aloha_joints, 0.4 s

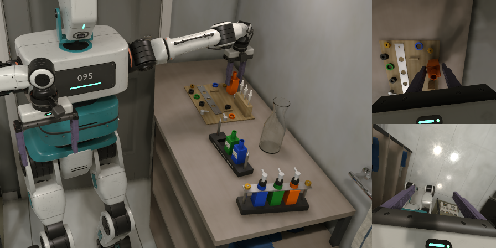R joints 121 47 -91 121 -61 97 -104, 333 -168 257, 0 0 -100, 0 -100 0, 128. L joints 138 74 73 59 63 73 48, -77 776 68, 1 0 -100, 4 100 0, 52. Torso joints 326. Base. Camera 1310 -381 1088, -67 45 -58, 49 87 10
[2.401, 1.284, 1.281, 1.022, 1.103, 1.266, 0.833, 0.41, 2.106, 0.813, -1.590, 2.120, -1.062, 1.690, -1.807, 1.00, 0.326, 0.000, 0.000, 0.000]

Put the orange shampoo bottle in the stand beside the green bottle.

[2.402, 1.284, 1.280, 1.022, 1.104, 1.267, 0.833, 0.26, 2.106, 0.813, -1.590, 2.120, -1.062, 1.690, -1.807, 1.00, 0.326, 0.000, 0.000, 0.000]
